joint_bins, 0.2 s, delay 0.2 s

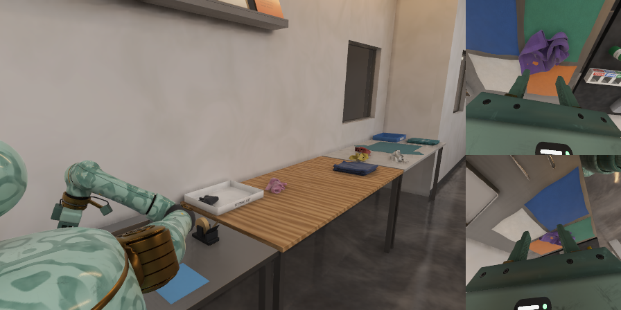R joints 74 48 -45 113 131 -123 33, 470 -195 284, 14 34 -93, -93 37 -1, 54. L joints 84 44 -58 105 130 -138 100, 509 235 269, 17 -1 -99, 11 99 1, 53. Torso joints 324. Base. Camera -391 -15 706, 69 -69 -22, -70 -71 -1

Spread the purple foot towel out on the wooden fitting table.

128 128 128 128 128 128 128 125 105 122 137 124 114 128 98 113 128 128 128 128
